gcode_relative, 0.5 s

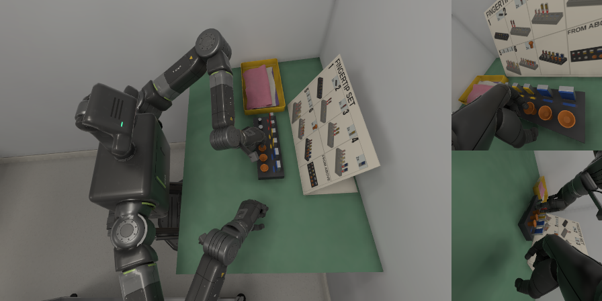R 414 -199 87, 56 -9 -82, 16 99 0, 25, tips 15 19 125, 15 75 126, 6 43 74, -10 40 66, -21 40 59. L 440 52 82, 6 -7 -100, -78 -62 0, 25, tips 15 -19 125, 15 -75 125, 6 -43 74, -10 -41 66, -22 -39 59. Base. Camera 394 -324 846, -9 46 -89, 99 -9 -14

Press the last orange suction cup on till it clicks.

T1 G91 G1 X0.0 Y0.0 Z0.0 A0.0 B0.0 C0.0 S25.6
T2 G91 G1 X-2.6 Y-1.6 Z-2.1 A0.0 B0.0 C0.0 S24.8
